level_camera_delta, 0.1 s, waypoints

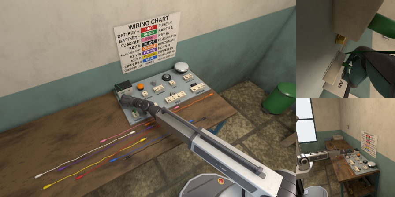R -186 790 689, -28 32 91, -96 0 -29, 0, tips 15 39 103, 19 57 103, 7 33 70, -8 29 64, -17 31 57. Base. Camera 841, -2 76 65, 100 3 0

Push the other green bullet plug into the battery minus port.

R500508502499500500500t507524481i506478480m500500500r500501499l501500501 B500499500
